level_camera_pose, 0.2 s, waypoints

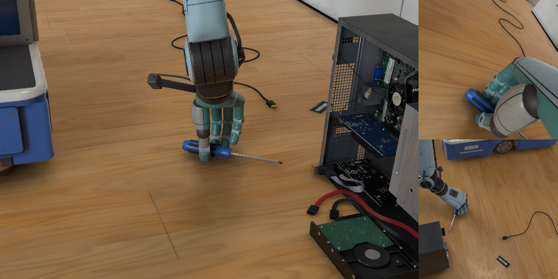R 9 552 991, 0 100 0, 12 0 99, 19, tips 19 38 148, 25 75 149, 5 74 149, -15 71 144, -33 72 130. Camera 573, 1 47 88, 100 -3 0
R502638498500600500512500599019t500500500i500500500m500500500r500500500l500500500

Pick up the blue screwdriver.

R502636498500600500512500599004t500512497i500494498m500495498r500498499
